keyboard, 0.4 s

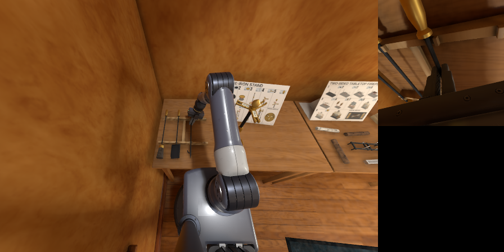R 17 794 534, -34 91 -26, 94 35 -2, 6. Base. Head 0 57. Camera 835, 0 84 54, 100 0 0

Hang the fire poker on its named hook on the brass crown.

> d12 r62 w14 i4 q5 j2 x6
